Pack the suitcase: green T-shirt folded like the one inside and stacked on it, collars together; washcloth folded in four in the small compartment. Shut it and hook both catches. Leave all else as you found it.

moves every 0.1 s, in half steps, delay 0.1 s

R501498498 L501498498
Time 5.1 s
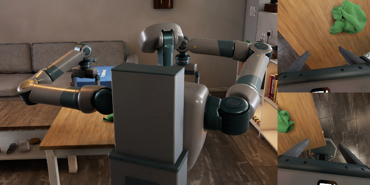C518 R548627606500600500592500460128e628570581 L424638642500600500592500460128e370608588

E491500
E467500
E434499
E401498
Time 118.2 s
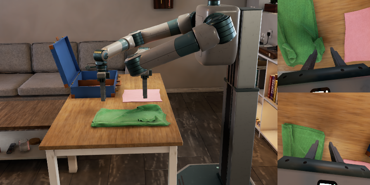C518 R441656689501600493498507600044e495574758 L504655696500600490498510600056e495585619

hold
hold
R502516498 L504518498
R502534498500500502500 L504536496
R502550498 L506552496502500500500
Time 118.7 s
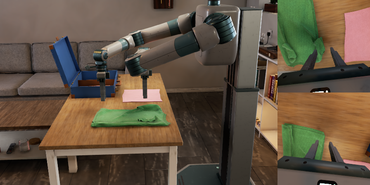C518 R441656689501600493498507600044e494575758 L504656696500600491498509600056e495585619

R500556498 L504556494
R500558496 L506560494
R500556496 L506558494
R502544498 L504544496
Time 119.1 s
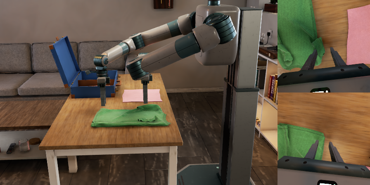C518 R440665688500600493498507600044e495579756 L505665696501600491498509600056e497590618

R502532498 L504532498
R502520498 L502520498
R502516498 L502516498
R502514498 L502514498
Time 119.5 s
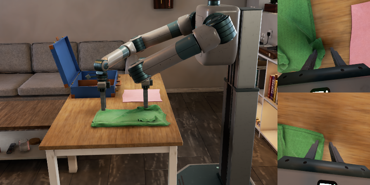C518 R440671688500600493498507600044e496583754 L505671696500600491498509600056e499594617

R502514498 L502512498
L502508500
hold
hold
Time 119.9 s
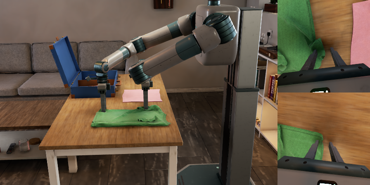C518 R440673688500600493498507600044e497584753 L505673695500600491498509600056e499595617

hold
R502502496 L502502494
R502502494500502500492 L502502490500500500490
R502502490 L502502488
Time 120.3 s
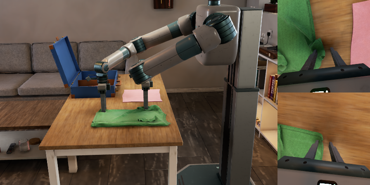C518 R440673688500600493498507600044e497584753 L505673695500600492498508600056e499595617

R502500488500500500491 L502502486500500500490
R502500486 L502502484
R502500488500500500493 L502500484500500500490
R502500488 L502500484
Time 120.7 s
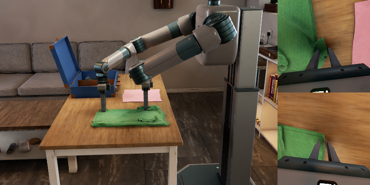C518 R440673686500600493498507600021e496584752 L505673694500600492498508600026e499595616

R502500490500500500492 L500502484500500500490e494496486
R502500488e494498486 L500502484
R502502490500500500495 L502502484500500500492
R502502488 L502502484
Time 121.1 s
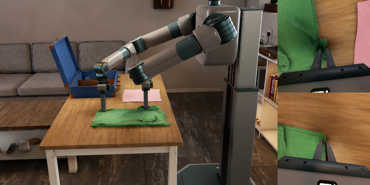C518 R440673685500600492499508600006e496584751 L505673692500600491498509600007e498595614

R502502490502500500497 L502502484
hold
R502502494502500500504
R502502496500500500500
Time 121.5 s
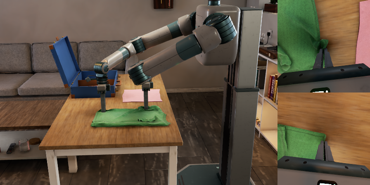C518 R440673684500600493499507600003e495584750 L505673690500600492499508600007e498594612

R502502498500500500495 L500502496500500500495
hold
hold
hold
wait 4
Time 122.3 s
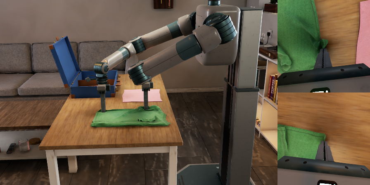C518 R440673683500600493499507600003e495584750 L505673690500600492499508600003e498594612

hold
R502492494502500500500 L500486492502500500500
R502482490504500502500 L500468488504500500500
R502472486506500502500 L500452486506500500500
R502466484508500502500 L502444484506500500500
R504468482508500502500 L504448480508500500500
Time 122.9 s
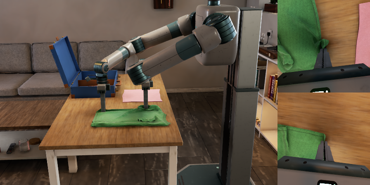C518 R440672682499600494499506600003e495583749 L505670689500600493499507600003e497593609

R502472482510500504500 L504458474512500500500
R502478480512500504500 L502466468514500500500
R502480480514500504500 L501468466516500500500
R502480480514500504500 L500468466516500500500
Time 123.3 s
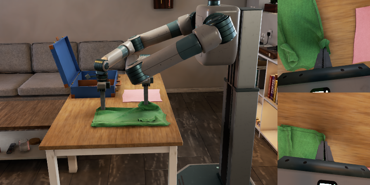C518 R440667680497600499499501600003e493581746 L505662685500600499499501600003e495591602

R502478480514500506500 L502470466518500500500
R502482478516500506500 L503474462518500500500
R502486476518502506500 L503478458520500500500e509496408
R502488472520502506500 L503482454522500500500
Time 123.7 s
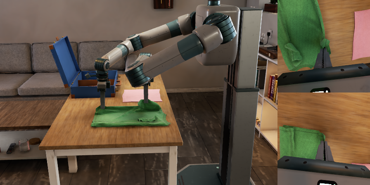C518 R440664677495600507499493600003e491578741 L505658680500600508498492600003e496590590

R500488472522502508500 L503482452524500500500
R500488474522502508500 L503482452524500500500
R502488474522502508500e489486432 L503484452524500500500
R502494476522502510500 L503494454524500500500
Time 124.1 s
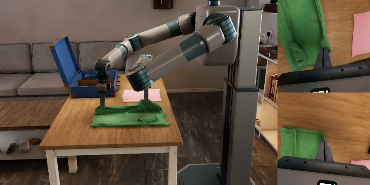C518 R440663672491598518500482598003e489577732 L505655673499598521498479598003e499590575

R502500476524502510500 L503504454526500500500
R502504476526504510500 L503512456528500500500
R500506476526504510500 L503516456528500500500
R502506476526504510500 L501516456528500500500
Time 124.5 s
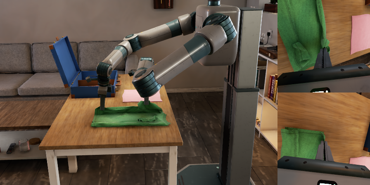C518 R440663669487595530503470595003e488576721 L505655665499594534499466594003e506592558

R500508478524504510500 L503516458528500500500
R502510480524504508500 L501522460528498500500
R502514482522504508500 L503530462526498500500
R502516484522504508500 L503534462524500500500e565504429
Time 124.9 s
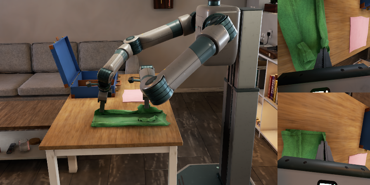C518 R440664665483589543507458591003e489577708 L505658658499588548499452588003e517594543

R502516484522504508500 L503536464524500502500e561500437
R500516486522504508500 L503536464524500502500
R500514486520504508500 L502536466522500500500
R502510490514502506500 L500524474516500500500
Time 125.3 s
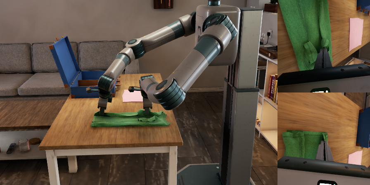C518 R440667662481582553511448585003e493580695 L506664653499581559499441581003e527595532

L500514486
hold
hold
hold
